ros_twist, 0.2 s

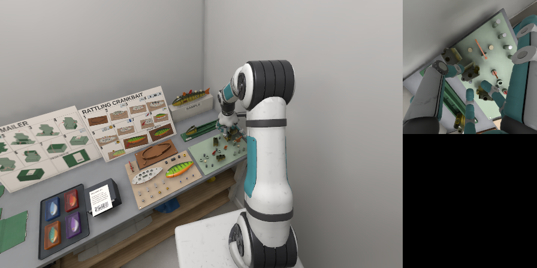R 616 -142 90, 5 -16 -99, -31 94 -17, 47, tips 0 -32 147, 113 -36 129, 19 26 146, -18 25 147, -111 -36 131. Base. Camera 18 167 814, 63 -16 -76, -25 -97 0

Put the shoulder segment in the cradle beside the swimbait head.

twist: {linear: {x: -0.001, y: 0.002, z: -0.070}, angular: {x: -0.01, y: -0.04, z: 0.01}}
gripper: {position: 0.047}
thumb: {thumb_x: 0.000, thumb_y: 0.000, thumb_z: 0.000}
index: {index_x: 0.000, index_y: 0.000, index_z: 0.000}
middle: {middle_x: 0.000, middle_y: 0.000, middle_z: 0.000}
ring: {ring_x: 0.000, ring_y: 0.000, ring_z: 0.000}
little: {little_x: 0.000, little_y: 0.000, little_z: 0.000}
cmd_vel: {linear: {x: 0.000, y: 0.000}, angular: {z: 0.00}}
